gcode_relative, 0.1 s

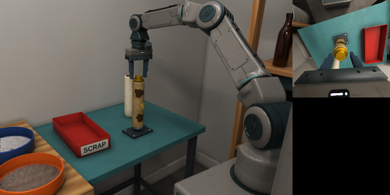R 700 1 280, 0 1 -100, 4 100 1, 56. Camera -271 608 603, 78 -52 -35, -55 -84 3

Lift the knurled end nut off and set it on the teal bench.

G91 G1 X-0.4 Y0.0 Z0.0 A0.0 B0.0 C-10.8 S56.2
